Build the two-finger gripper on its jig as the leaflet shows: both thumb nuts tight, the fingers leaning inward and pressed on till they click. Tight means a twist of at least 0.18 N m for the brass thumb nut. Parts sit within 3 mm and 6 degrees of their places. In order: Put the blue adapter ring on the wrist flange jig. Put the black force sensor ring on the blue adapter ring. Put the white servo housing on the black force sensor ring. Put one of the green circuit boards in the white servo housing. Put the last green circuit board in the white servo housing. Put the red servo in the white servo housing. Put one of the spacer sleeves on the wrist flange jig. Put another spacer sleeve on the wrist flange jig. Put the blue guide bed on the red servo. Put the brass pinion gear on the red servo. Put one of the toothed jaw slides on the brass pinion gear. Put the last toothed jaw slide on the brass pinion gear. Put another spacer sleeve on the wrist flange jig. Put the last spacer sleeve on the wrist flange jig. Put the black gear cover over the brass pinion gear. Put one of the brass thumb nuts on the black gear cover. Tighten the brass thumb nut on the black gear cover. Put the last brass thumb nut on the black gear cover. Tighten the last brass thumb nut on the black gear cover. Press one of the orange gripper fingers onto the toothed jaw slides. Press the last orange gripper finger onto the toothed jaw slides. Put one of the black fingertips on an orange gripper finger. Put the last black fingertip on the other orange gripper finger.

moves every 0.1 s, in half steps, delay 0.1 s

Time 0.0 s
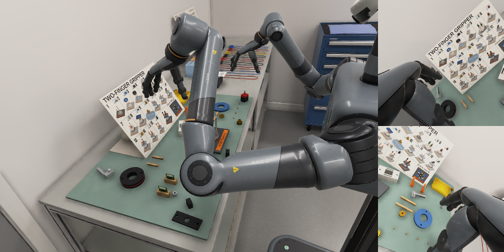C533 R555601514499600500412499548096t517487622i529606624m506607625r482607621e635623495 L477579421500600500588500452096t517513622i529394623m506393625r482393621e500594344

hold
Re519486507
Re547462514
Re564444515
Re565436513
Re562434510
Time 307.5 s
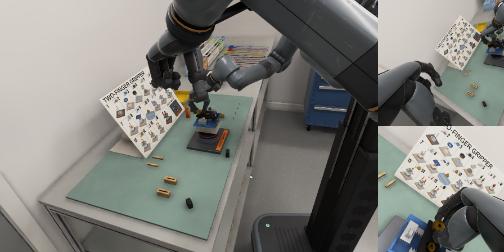C533 R499624466496600502409496541016t514530623i525563625m506562624r486543556e592594512 L493547350500600500565500424032t517487609i527421610m506456575r487460567e576546298

hold
R500498496500514500500
R500498496500526500500t509526490i499486495
R498498495501528498500
R498498495501524498500
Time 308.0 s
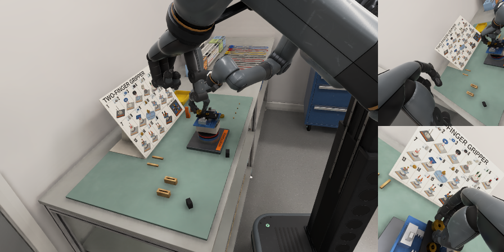C533 R499624466496600501414496550016t515530623i525563625m506561624r486543556e591596509 L493547350500600500565500424032t517487609i527421610m506456575r487460567e576546298

R498498495500514500500
hold
hold
hold
R498498495500516500500
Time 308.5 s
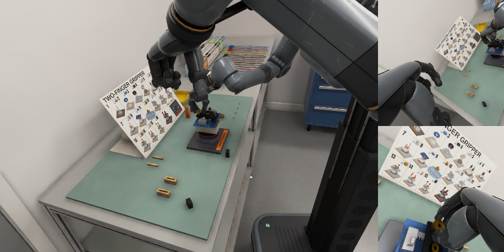C533 R499624466497600502420496559016t516530623i525563625m506561624r486543556e590597505 L493547350499600500565500424032t517487609i527421610m506456575r487460567e576546298

R498498495500528500500
R498498495502528501500
R498498495502524501500
R498498495500514500500
Re490498497
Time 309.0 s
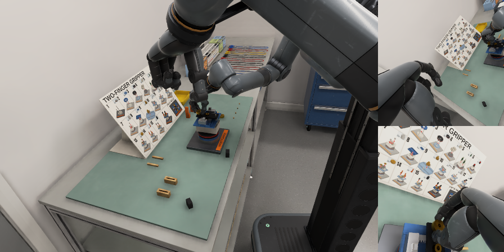C533 R499624466497600503433496574015t516530623i525564625m506561624r486543556e588599498 L493547350499600500565500424032t517487609i527421610m506456575r487460567e576546298

hold
hold
Rt507520493i499489496m500491496
Rt502507499i500496499m500497499
Rt500499500i500501500m500501500
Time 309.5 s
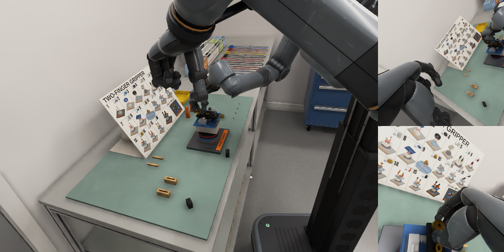C533 R499624466497600503434496575016t516530623i525564625m506561624r486543556e587599499 L493547350499600500565500424032t517487609i527421610m506456575r487460567e576546298

Rt500499500i500501500m500501500
Rt501498500i500502500m500501500
Rt501498500i500502500m500502500
Rt501496500i500504500m500504500r500499502
Ri500502500m500505499r500499505
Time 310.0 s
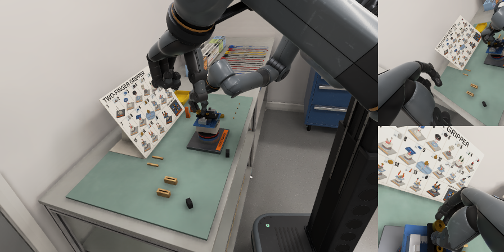C533 R499624465497600503434496575024t516526624i525568625m506566625r486543556e587599499 L493547350500600500565500424032t517487609i527421610m506456575r487460567e576546298

Rt500498500r500499505
Rm500501500r500499505
R501500503500498500500t500501500r500499505
R499496502500482500500r500499505
R500494500500460500500
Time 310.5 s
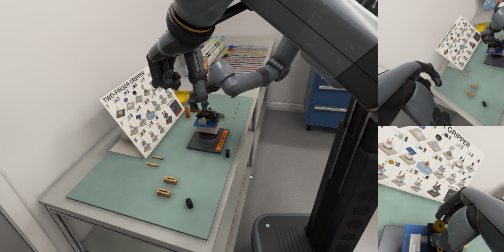C533 R499624465497600503432496573028t516525624i525569625m506569625r487541564e587599499 L493547349500600500565501424032t517487609i527421610m506456575r487460567e576546298

R502496501500436500500
R503500504500420500500
R503500504500412500500e528452594
R502500501500412500500
R500502500498428499500
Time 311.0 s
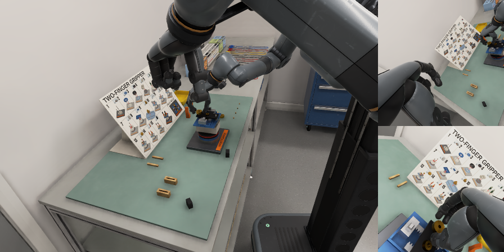C533 R499623465496600502401496514027t516525624i525569625m506569625r487540567e593591517 L493547350499600500565501424032t517487609i527421610m506456575r487460567e576546298

R499504502498450499500t500503500i500496500m500497500
R500502500497474501500t500505500i499494500m500495500
Ri499494500m500495500
R500500500500498500500t501500500i499494500m500495500
Rt501504499i500496499m500498499
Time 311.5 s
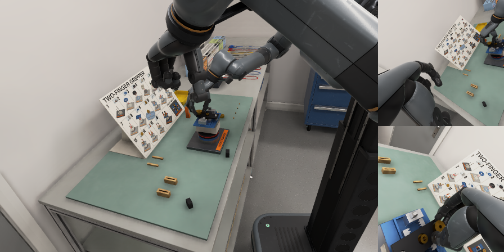C533 R499623465496600499402496483020t516528624i525564625m506565625r487540567e595583528 L493547350500600500565501424032t517487609i527421610m506456575r487460567e576546298

Rt502515496i499492497m500494497r500500498
Rt503525491i499488495m500490495r500500497
Rt502521494i499490497m500492497r500500497
R500498500500504500500t502518494i499491497m500493497r500500497
R500498500500522500500t503518494i499490497r500500497
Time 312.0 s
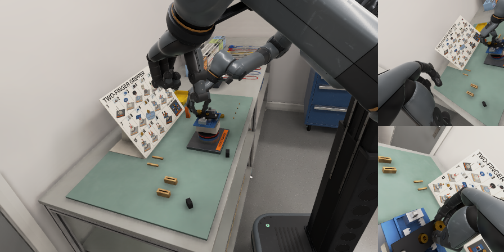C533 R499624465496600500402496482016t516530623i525563625m506563624r487540563e595583528 L493547350500600500565501424032t517487609i527421610m506456575r487460567e576546298

R500498500500540500500t503519494m500492497r500500497
R500498500500546500500t504521493i499489496m500491496r500500497
R499500502500542500500t506523492i499487496m500490496
R499500502500534500500t508526491i499486495m500488495r500501497
R500498500500526500500e490512480
